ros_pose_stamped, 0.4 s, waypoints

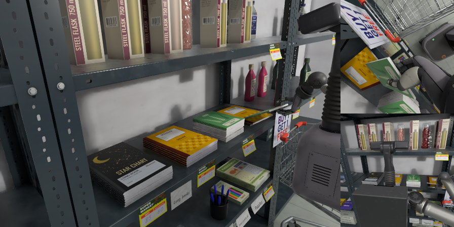R 338 -373 106, 96 -2 -27, -27 1 -96, 22, tips 13 21 104, 21 56 106, 3 55 106, -11 53 103. Base. Camera -72 729 459, 68 -65 -32, -70 -71 -5
pose: {position: {x: 0.3383, y: -0.3735, z: 0.1059}, orientation: {x: -0.558, y: 0.568, z: -0.432, w: 0.425}}
gripper: {position: 0.0217}
thumb: {thumb_x: 0.0130, thumb_y: 0.0212, thumb_z: 0.1045}
index: {index_x: 0.0206, index_y: 0.0558, index_z: 0.1056}
middle: {middle_x: 0.0028, middle_y: 0.0553, middle_z: 0.1055}
ring: {ring_x: -0.0110, ring_y: 0.0534, ring_z: 0.1026}
base: {forward: 0.0000, left: 0.0000, turn_left: 0.000}

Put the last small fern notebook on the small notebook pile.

pose: {position: {x: 0.3330, y: -0.3698, z: 0.1004}, orientation: {x: -0.580, y: 0.579, z: -0.405, w: 0.406}}
gripper: {position: 0.0281}
thumb: {thumb_x: 0.0131, thumb_y: 0.0188, thumb_z: 0.1047}
index: {index_x: 0.0176, index_y: 0.0602, index_z: 0.1053}
middle: {middle_x: 0.0034, middle_y: 0.0598, middle_z: 0.1057}
ring: {ring_x: -0.0109, ring_y: 0.0597, ring_z: 0.1021}
